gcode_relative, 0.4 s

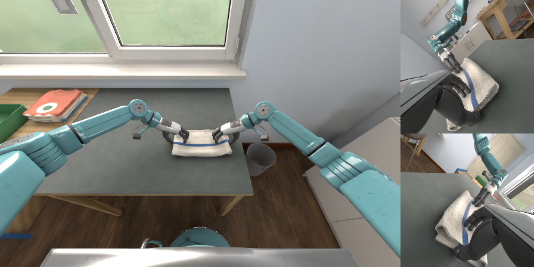R 527 -110 780, 1 15 -99, 3 99 15, 50, tips 15 14 124, 21 78 125, 4 78 125. L 532 105 780, 0 -15 -99, 0 99 -15, 47, tips 15 -15 125, 21 -78 125, 4 -78 125. Base. Head 0 52. Camera 168 0 1294, 62 0 -78, 0 -100 0

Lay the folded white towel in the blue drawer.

T1 G91 G1 X0.2 Y5.5 Z0.0 A1.5 B0.4 C0.0 S29.1
T1 M100 (thumb) 0.0 1.6 0.4
T1 M100 (index) 0.0 -5.6 0.3
T1 M100 (middle) 0.0 -6.1 0.2
T2 G91 G1 X-0.3 Y-5.6 Z-0.2 A-1.1 B0.0 C0.0 S35.3
T2 M100 (thumb) 0.2 -5.4 0.1
T2 M100 (index) -0.1 5.7 0.0
T2 M100 (middle) 0.0 7.1 0.1
